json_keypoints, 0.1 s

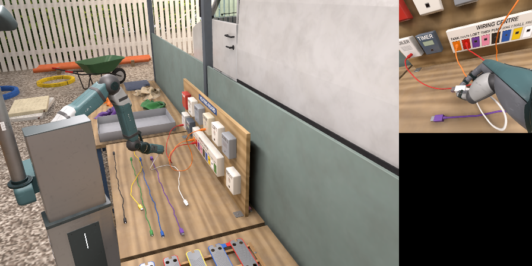R 232 -555 94, 67 -38 -63, -57 -81 -11, 3, tips 16 33 124, 19 58 126, 7 45 62. Base. Camera -1367 160 964, 77 -49 -40, -55 -84 -4
{"arm": {"points": [151.9, -509.2, 169.9, 239.1, -545.7, 95.1, 225.8, -564.6, 92.4], "thumb": [15.6, 33.3, 124.1], "index": [18.9, 58.0, 126.1], "middle": [6.5, 45.2, 62.3]}, "base": [0.0, 0.0, 0.000]}

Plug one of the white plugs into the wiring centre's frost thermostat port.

{"arm": {"points": [107.5, -486.6, 179.3, 189.6, -526.3, 100.6, 176.9, -541.4, 97.6], "thumb": [17.7, 51.7, 117.4], "index": [19.5, 39.0, 118.1], "middle": [6.5, 45.3, 62.2]}}
